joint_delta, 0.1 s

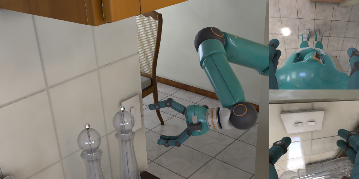R joints 133 57 -115 101 -126 113 125, 590 -351 1118, 40 -89 -22, -10 20 -97, 90, tips 0 -54 145, 12 53 147, -12 53 147. L joints 154 45 -76 94 -42 100 -1, 304 -16 1233, 0 0 -100, 0 -100 0, 126, tips 0 75 145, 12 -74 147, -12 -74 147. Torso joints 433. Camera 1230 260 1624, -62 -67 -41, -71 70 -8

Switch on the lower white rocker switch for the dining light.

R508494481498508488512501t500500500i500500500m500500500 L503500501498501502500500 T499
